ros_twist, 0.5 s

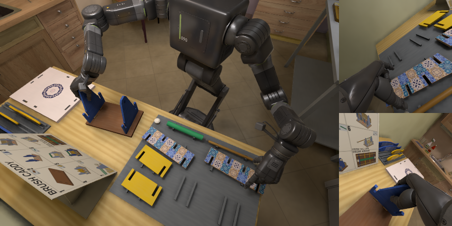R 540 -239 144, 2 -1 -100, 61 -79 2, 2, tips 16 39 124, 21 57 125, 4 54 125, -13 51 121, -28 52 110. L 310 504 69, 3 -11 -99, -99 -17 -1, 70, tips 15 11 123, 15 -105 124, 6 -44 74, -10 -40 66, -22 -39 59. Base. Camera 637 382 720, -42 -39 -82, -67 74 -1

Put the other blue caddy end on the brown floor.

right_twist: {linear: {x: 0.000, y: 0.001, z: -0.023}, angular: {x: 0.00, y: 0.00, z: 0.00}}
right_gripper: {position: 0.000}
right_thumb: {thumb_x: -0.003, thumb_y: -0.001, thumb_z: 0.000}
right_index: {index_x: -0.001, index_y: -0.001, index_z: -0.002}
right_middle: {middle_x: 0.000, middle_y: 0.000, middle_z: 0.000}
right_ring: {ring_x: 0.000, ring_y: 0.000, ring_z: 0.000}
right_little: {little_x: 0.000, little_y: 0.000, little_z: 0.000}
left_twist: {linear: {x: -0.001, y: 0.000, z: 0.000}, angular: {x: 0.00, y: 0.00, z: 0.00}}
left_gripper: {position: 0.070}
left_thumb: {thumb_x: 0.000, thumb_y: 0.000, thumb_z: 0.000}
left_index: {index_x: 0.000, index_y: 0.000, index_z: 0.000}
left_middle: {middle_x: 0.000, middle_y: 0.000, middle_z: 0.000}
left_ring: {ring_x: 0.000, ring_y: 0.000, ring_z: 0.000}
left_little: {little_x: 0.000, little_y: 0.000, little_z: 0.000}
cmd_vel: {linear: {x: 0.000, y: 0.000}, angular: {z: 0.000}}
